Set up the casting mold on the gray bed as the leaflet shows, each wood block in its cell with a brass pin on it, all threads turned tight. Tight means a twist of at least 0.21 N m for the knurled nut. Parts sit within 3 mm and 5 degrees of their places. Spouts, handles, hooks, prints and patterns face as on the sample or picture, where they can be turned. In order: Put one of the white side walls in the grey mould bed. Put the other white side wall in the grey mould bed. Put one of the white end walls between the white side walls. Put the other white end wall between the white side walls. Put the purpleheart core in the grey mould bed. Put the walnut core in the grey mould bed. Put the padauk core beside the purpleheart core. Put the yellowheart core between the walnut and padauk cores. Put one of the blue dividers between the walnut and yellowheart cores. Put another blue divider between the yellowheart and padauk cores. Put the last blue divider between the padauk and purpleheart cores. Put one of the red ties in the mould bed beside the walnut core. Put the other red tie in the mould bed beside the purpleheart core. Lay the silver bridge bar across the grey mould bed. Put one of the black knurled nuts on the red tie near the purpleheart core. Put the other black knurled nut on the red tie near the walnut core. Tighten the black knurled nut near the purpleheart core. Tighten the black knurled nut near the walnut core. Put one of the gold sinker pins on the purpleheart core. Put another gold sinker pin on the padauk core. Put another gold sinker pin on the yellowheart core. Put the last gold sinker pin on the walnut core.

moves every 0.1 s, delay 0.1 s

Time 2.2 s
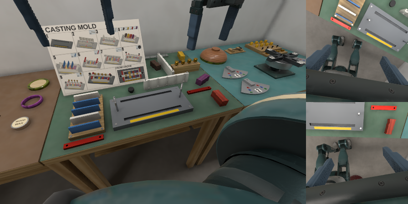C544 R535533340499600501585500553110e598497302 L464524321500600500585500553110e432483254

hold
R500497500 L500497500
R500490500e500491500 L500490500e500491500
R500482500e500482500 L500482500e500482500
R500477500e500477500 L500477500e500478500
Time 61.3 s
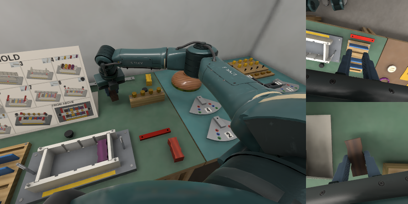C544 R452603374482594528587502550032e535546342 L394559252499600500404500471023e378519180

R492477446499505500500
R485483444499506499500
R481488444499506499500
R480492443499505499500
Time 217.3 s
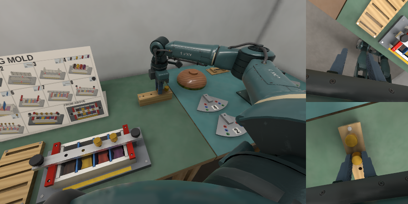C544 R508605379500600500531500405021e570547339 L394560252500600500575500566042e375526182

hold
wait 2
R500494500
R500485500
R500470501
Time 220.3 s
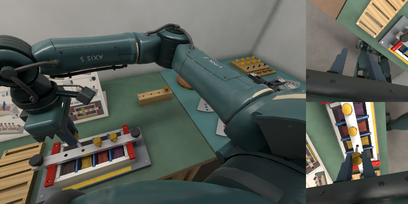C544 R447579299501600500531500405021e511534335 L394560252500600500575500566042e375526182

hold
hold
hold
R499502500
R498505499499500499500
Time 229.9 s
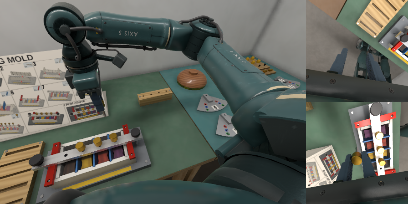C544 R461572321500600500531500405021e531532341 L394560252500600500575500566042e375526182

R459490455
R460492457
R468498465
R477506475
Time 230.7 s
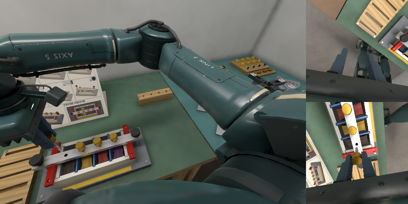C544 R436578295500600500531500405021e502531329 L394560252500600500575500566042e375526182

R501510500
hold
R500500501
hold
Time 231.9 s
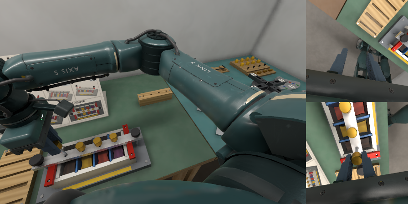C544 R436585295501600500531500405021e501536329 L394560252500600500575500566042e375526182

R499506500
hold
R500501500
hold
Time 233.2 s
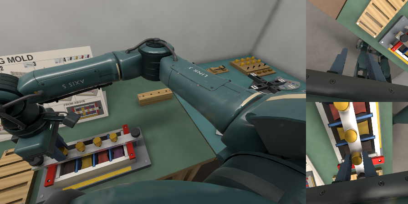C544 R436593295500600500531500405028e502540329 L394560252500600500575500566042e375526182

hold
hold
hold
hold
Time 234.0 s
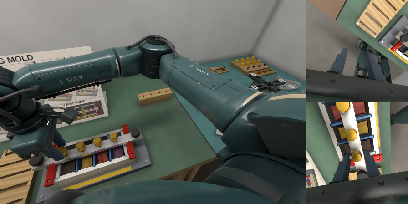C544 R436588295501600500531500405032e502538329 L394560252500600500575500566042e375526182

R530457510
R545464516500501500528
R555475520
R560485521500500499500e559486519
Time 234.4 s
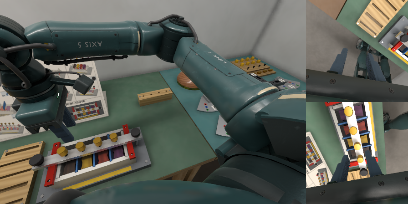C544 R451571300500600500531500405040e512530335 L394560252500600500575500566042e375526182

R563489521e565483514
R563490520e566491509
R562490520e567501505
R562491521e569504499
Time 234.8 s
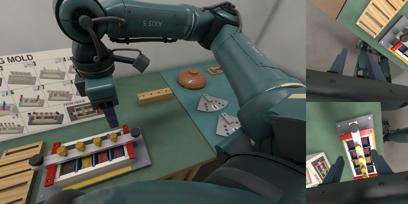C544 R474566307500600500531500405060e539525341 L394560252500600500575500566042e375526182

R559497520
R551503517
R533509511
R516512505
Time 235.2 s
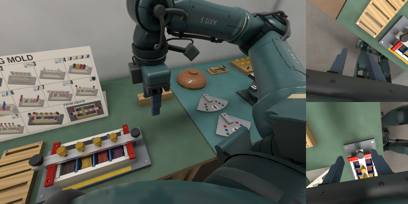C544 R500565316500600500531500405060e567528339 L394560252500600500575500566042e375526182

R505509501
hold
hold
R500500501
hold
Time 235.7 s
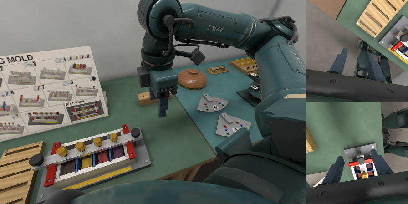C544 R503568317500600500531499405060e572531338 L394560252500600500575500566042e375526182

R500500500
hold
hold
hold
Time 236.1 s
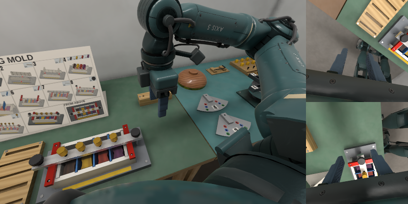C544 R503568317500600500531499405060e572531338 L394560252500600500575500566042e375526182

hold
hold
hold
hold
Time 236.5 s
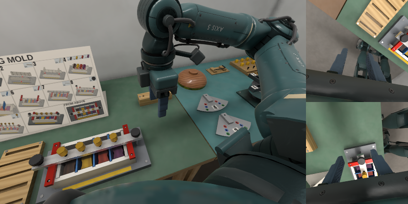C544 R503568317500600500531499405060e572531338 L394560252500600500575500566042e375526182

done
